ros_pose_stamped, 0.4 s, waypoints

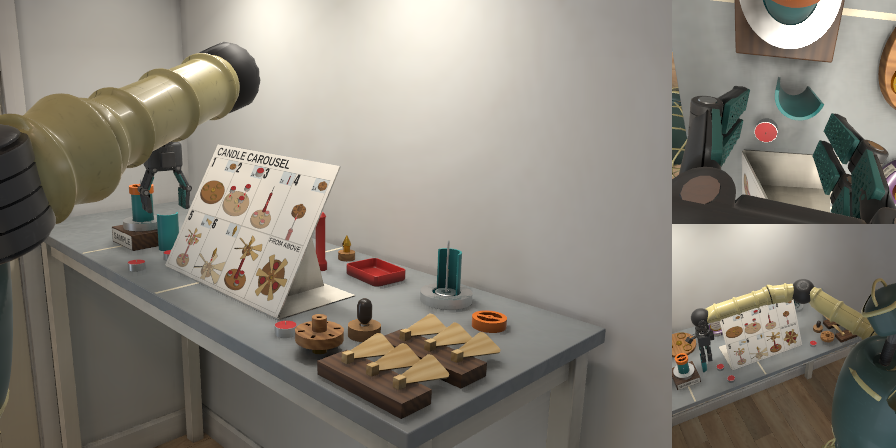R 809 292 979, 1 0 -100, 89 -46 1, 75. Camera -296 -882 1317, 82 52 -24, 53 -85 0
pose: {position: {x: 0.8092, y: 0.2916, z: 0.9795}, orientation: {x: 0.856, y: 0.518, z: 0.003, w: 0.004}}
gripper: {position: 0.0752}

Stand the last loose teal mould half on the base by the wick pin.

pose: {position: {x: 0.8170, y: 0.2869, z: 0.9433}, orientation: {x: 0.855, y: 0.519, z: 0.002, w: 0.004}}
